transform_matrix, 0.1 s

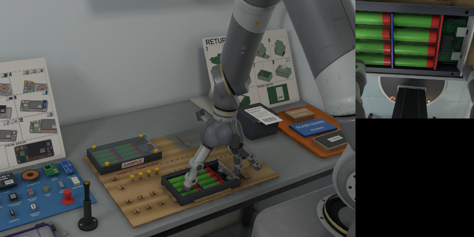R 475 6 62, 0 2 -100, 3 -100 -2, 145, tips 0 -86 179, 30 125 157, 0 83 181, -30 125 157. Camera -261 594 720, 75 -47 -47, -49 -87 7
matrix: 0.999 0.032 0.004 0.475 0.032 -0.999 0.024 0.006 0.005 -0.024 -1.000 0.062; gripper: 0.145; thumb: 0.000 -0.086 0.179; index: 0.030 0.125 0.157; middle: 0.000 0.083 0.181; ring: -0.030 0.125 0.157

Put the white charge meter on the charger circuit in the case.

matrix: 0.999 0.031 0.004 0.475 0.031 -0.999 0.024 0.005 0.004 -0.024 -1.000 0.061; gripper: 0.152; thumb: 0.000 -0.093 0.175; middle: 0.000 0.092 0.178
